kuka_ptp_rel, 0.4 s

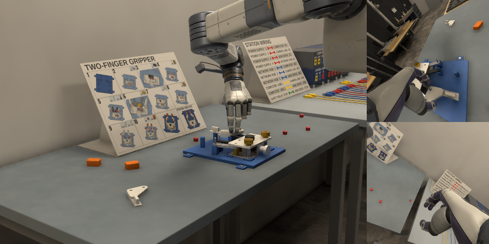R joints 65 124 -63 125 102 -49 5, 340 -500 1130, 0 0 -100, 100 0 0, 33, tips 15 23 124, 24 71 125, 7 70 125, -10 40 66, -21 39 60. L joints 74 -1 -101 62 96 -107 -155, 468 6 869, 0 0 -100, 76 -66 0, 45, tips 15 -17 124, 24 -76 125, 6 -77 126, -10 -40 66, -21 -39 59. Torso joints 757. Base. Camera -419 1133 1233, 68 -70 -24, -72 -69 -2

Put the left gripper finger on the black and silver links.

R: PTP_REL {A1 -0.06, A2 -0.06, A3 -0.22, A4 0.04, A5 -0.21, A6 0.23, A7 0.08}
L: PTP_REL {A1 6.36, A2 1.48, A3 -0.37, A4 5.10, A5 6.48, A6 -1.71, A7 2.88}
L: GRIP(45.0)
SET_torso({t1 1.4})
